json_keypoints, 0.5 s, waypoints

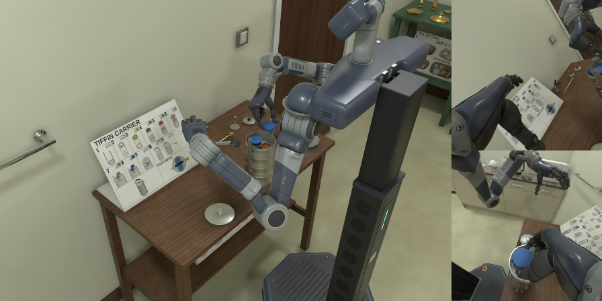R 320 62 306, -46 7 -88, 14 99 0, 29, tips 16 15 125, 15 73 125, 7 45 63, -10 43 56, -22 41 51. L 375 364 356, 41 -28 -87, -71 50 -50, 96, tips 15 28 114, 21 -121 115, 4 -122 116, -13 -122 112, -28 -118 91. Base. Camera -492 1180 1255, 53 -58 -62, -74 -67 0
{"right": {"points": [375.6, 54.0, 412.6, 316.6, 37.6, 306.5, 323.6, 86.1, 306.4], "thumb": [15.6, 15.0, 124.6], "index": [14.9, 73.0, 125.5], "middle": [6.6, 44.9, 63.1], "ring": [-10.4, 42.9, 55.7], "little": [-21.8, 41.5, 51.3]}, "left": {"points": [325.4, 398.3, 460.5, 333.3, 393.0, 327.5, 415.8, 335.5, 385.4], "thumb": [15.3, 27.7, 114.2], "index": [21.2, -121.2, 114.9], "middle": [4.2, -121.7, 116.0], "ring": [-12.6, -122.1, 112.3], "little": [-28.5, -118.2, 91.3]}, "base": [0.0, 0.0, 0.000]}

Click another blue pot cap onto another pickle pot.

{"right": {"points": [365.0, 82.1, 356.3, 308.6, 67.2, 250.1, 309.6, 101.2, 250.2], "thumb": [16.6, 31.1, 122.6], "index": [16.9, 58.0, 122.5], "middle": [6.6, 44.9, 63.8], "ring": [-10.5, 43.2, 55.2], "little": [-21.2, 40.9, 52.1]}, "left": {"thumb": [15.2, 27.7, 114.2], "middle": [4.2, -121.7, 115.9], "ring": [-12.6, -122.3, 112.2], "little": [-27.9, -118.5, 91.2]}, "base": [0.1, 0.0, 0.000]}
